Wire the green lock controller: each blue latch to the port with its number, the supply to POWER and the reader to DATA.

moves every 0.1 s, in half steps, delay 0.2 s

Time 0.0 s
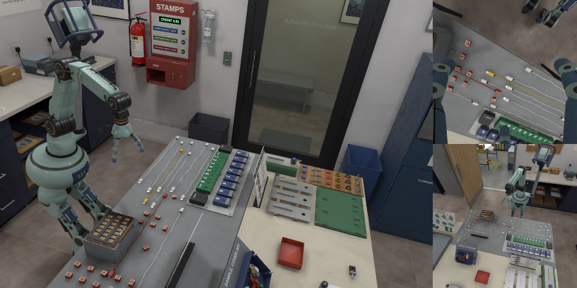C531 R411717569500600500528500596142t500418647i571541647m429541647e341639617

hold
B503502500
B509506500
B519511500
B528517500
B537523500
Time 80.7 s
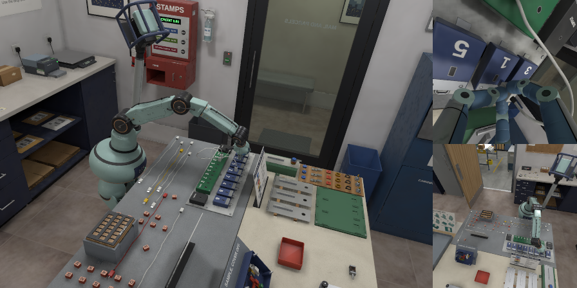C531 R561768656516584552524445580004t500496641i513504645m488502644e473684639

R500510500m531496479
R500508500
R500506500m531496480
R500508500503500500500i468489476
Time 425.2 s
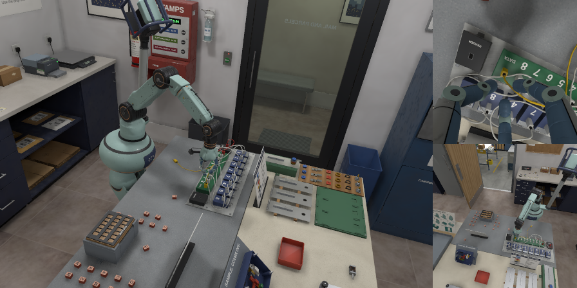C531 R508746588491600499544505590026t500479646i518511647m481511647e452646636

R457504567494554536500
R457504564495556538500
R459504560495556538500
R460504559495556535500
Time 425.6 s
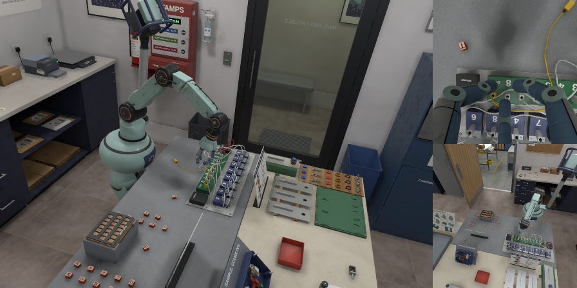C531 R499743601465594503572525565026t500479646i518511647m481511647e455647640

R461504556495556535500
R461504556497556537500
R461506556495554535500
R461506556494554536500
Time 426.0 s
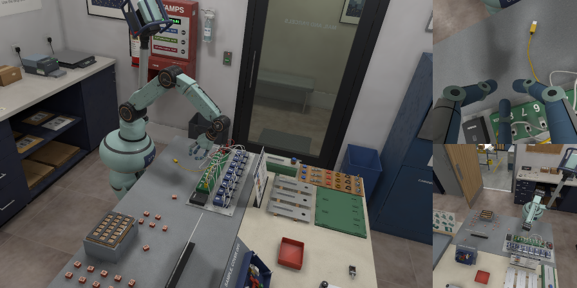C531 R490743614446582519583548530026t500479646i518511647m482511647e458650640

R459512557494554536500
R459526554495554535500
R463546549495556535500
R468562540495556535500
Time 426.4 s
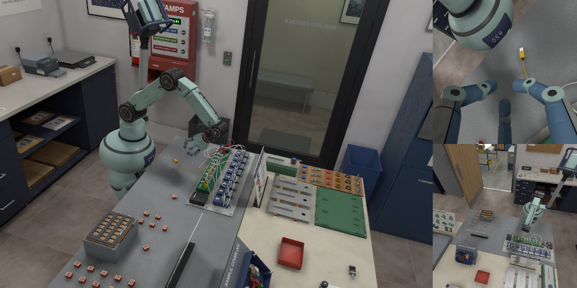C531 R481745627438568539572569495026t500479646i518511647m482511647e460652638

R474580532494554534500
R478592526494550531500
R481588521495536522500
R484576516497522513500
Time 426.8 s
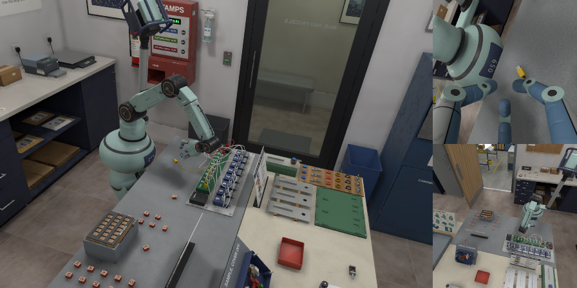C531 R475759636442554562543584467026t500479646i518511647m481511647e464663629

R489554512499510506500
R492534506
R497516503499500498500
hold
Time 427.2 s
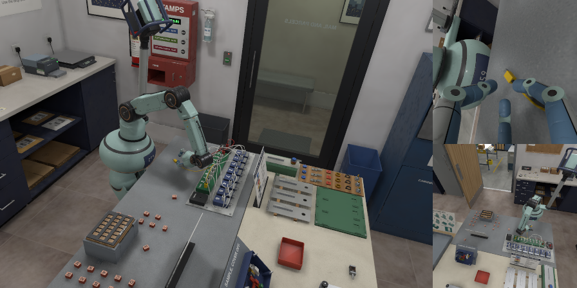C531 R472773639447549569530587461026t500479646i518511647m481511647e467670625

hold
hold
R487502516
R476506530
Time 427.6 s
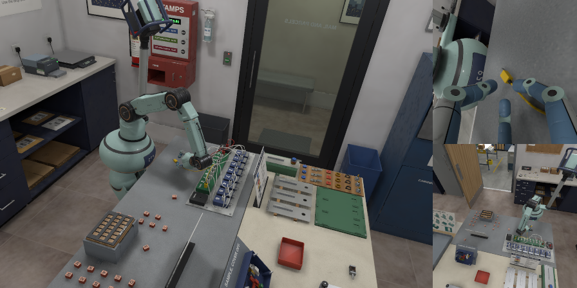C531 R472775640447550569530587460026t500479646i518511647m481511647e467671625

R471510534
R476514530500502500500
R482516522
R487518513t500506500i496497500m505497500
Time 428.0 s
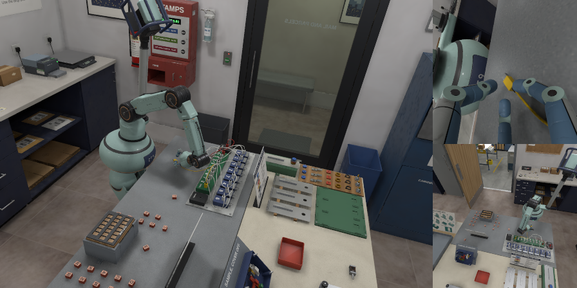C531 R467777646447550569530587460026t500479646i518511647m481511647e467669627

R494518508t500510500m509495500
R498516504t500505500i495497500m505497500
R498512501t500505500i495497500
R500510500t500504498i492496496m508497496
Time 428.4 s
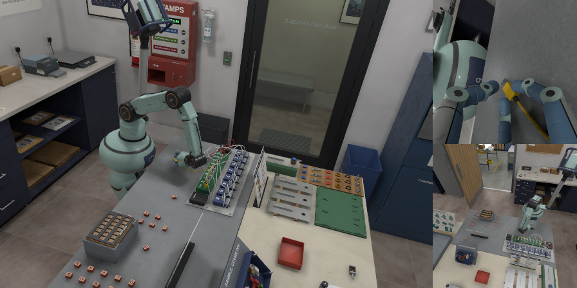C531 R464780649448550569530587460016t500486647i516508647m486508647e468671627

R500506500t500512493i482492489m518491489
R500504500t500518488i473488481m527487481
Rt500517488i472488479m529487478
R500500500t500514491i472489480m529488479
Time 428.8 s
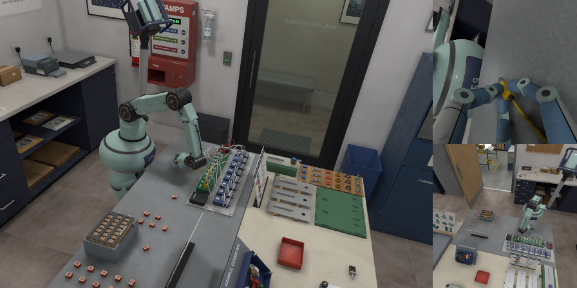C531 R464782649448550569530587460007t500493643i513503645m487503646e469672627

R500490500t500512492m529489479
R500480500
R500470500i472490480
R498462501
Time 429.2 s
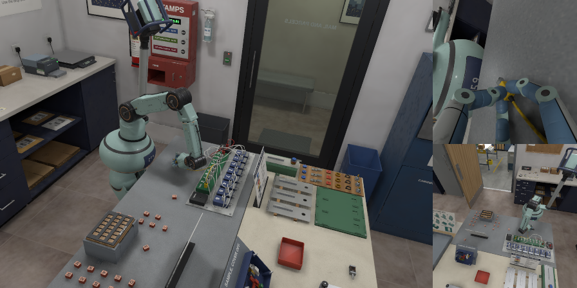C531 R464781649448550569530587460005t500495642i513502645m487502645e468670627

R500458500
R500462500
R500476500
hold
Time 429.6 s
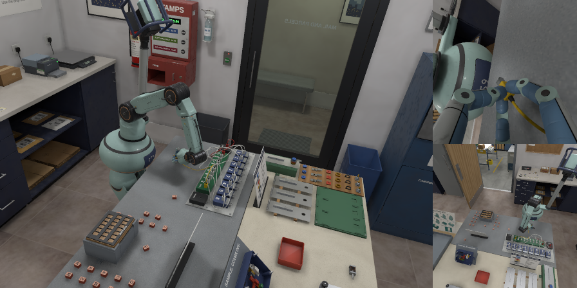C531 R464773649448550569530587460005t500495642i513502645m487502645e465663629

Rt500512493i471490480m530490479
hold
R500498500
R500486500500498500500
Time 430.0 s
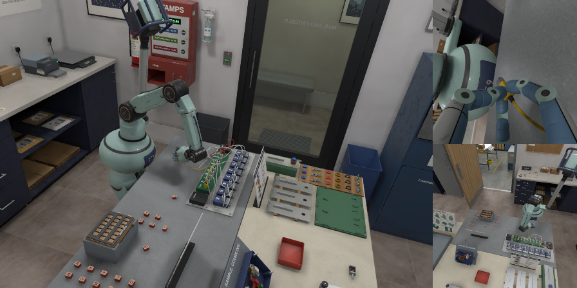C531 R464771649448550569530587460005t500495642i513502645m487503645e464663630

R502470496500496497500
R507446484501488486500
R516428469505478475500
R523424452508468465500t500511493i470491479m531490478
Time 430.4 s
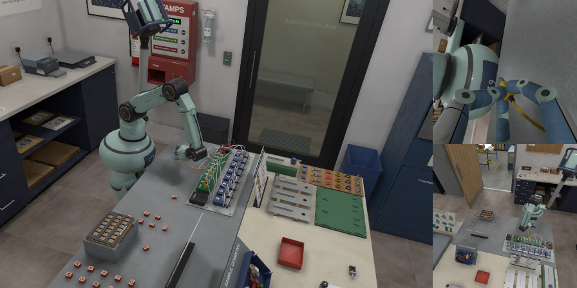C531 R465766648447551568533586461005t500495642i513503645m487503645e461657632

R529432437508462460500
R534452428508460457500
R537472425507458455500
R537486425507458455500
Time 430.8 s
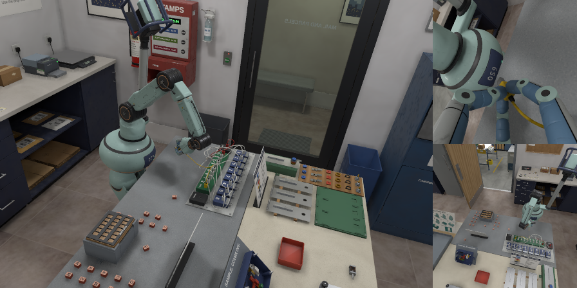C531 R470751636448563558563574477005t500495642i513503645m487503645e454648635

R535492427507458455500
R532498429507458455500
R534498431509456454500
R530498433509458454500
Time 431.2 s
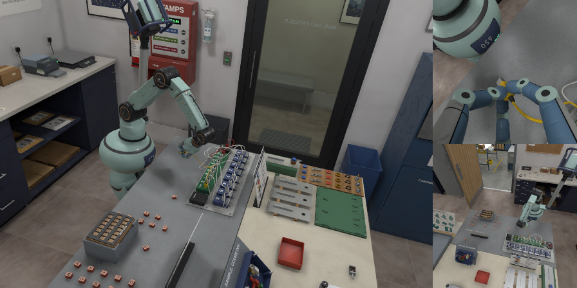C531 R477748622454575547585552501005t500495642i513503645m487503645e452648634

R529500432506458454500t500510494i470491479m532491477
R531500430506458454500
R531500430509458454500
R531500430509458454500i469491478
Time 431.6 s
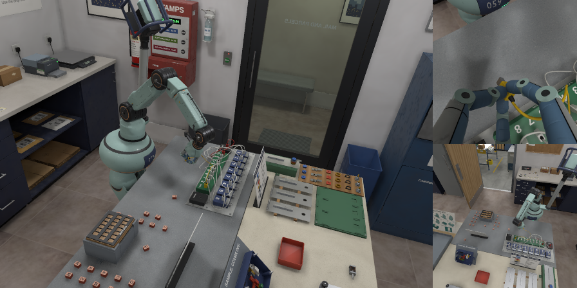C531 R485748604470587539592515536005t500495642i513503645m488503645e449648629

R531500428506458454500
R533500424506458454500
R533502421507458452500t500509495
R536504415509458454500
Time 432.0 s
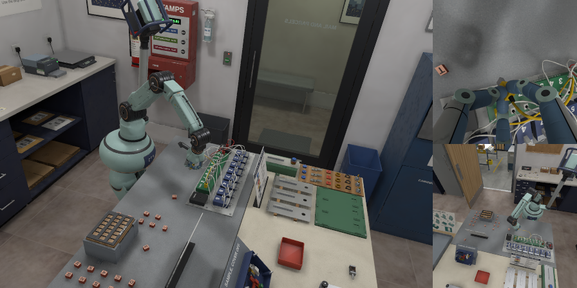C531 R493748588489592538576483563005t500495642i513503645m488503645e448653621

R540508413507460455500
R536528421507464458500i469492478
R527548436505470465500
R516562463502480477500
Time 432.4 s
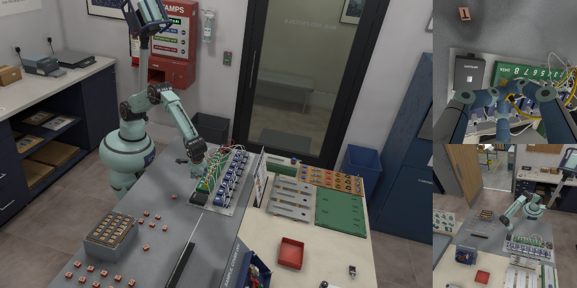C531 R501750570508590543543458580005t500495642i513503645m488503645e449667608

R507564486503490487500
R502550499t500508495m532491476
R501532502
R501514502
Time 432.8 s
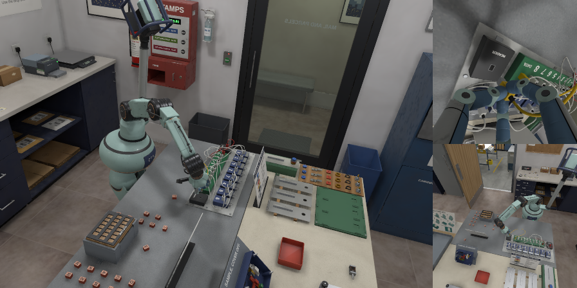C531 R504762563515587547525451583005t500495642i513503645m487503645e450678602

R498504501
hold
hold
Rt500508496
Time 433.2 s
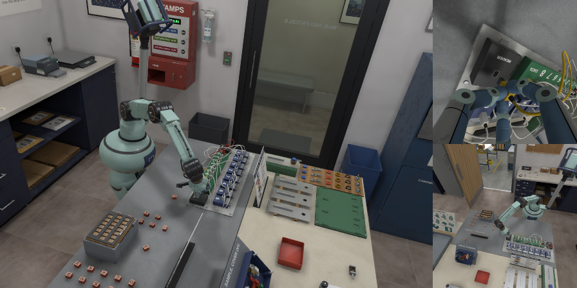C531 R504765564515587547526451583005t500495642i513503645m488503645e450679602

hold
hold
Ri468492477
hold
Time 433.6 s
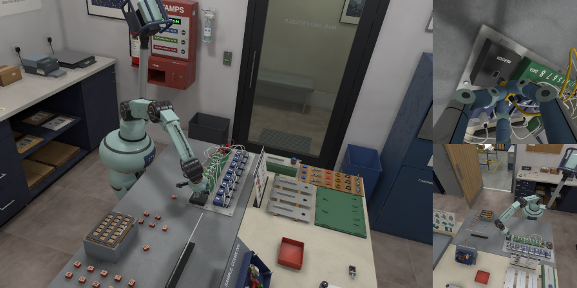C531 R504765563515587547526451583005t500495643i513503645m488503645e450679602

hold
Rt500507495i469492478
Rt500507496
hold
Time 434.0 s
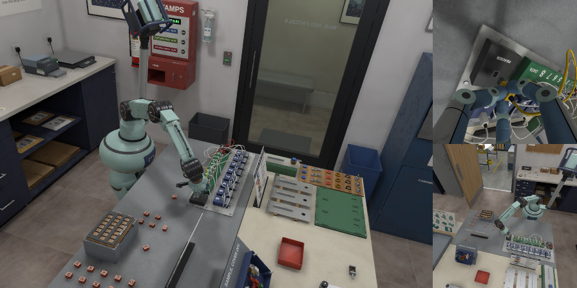C531 R504765563515587547526451583005t500495643i513503645m487503645e450679602

hold
Rm533491476
Rt500507496i468492477
hold
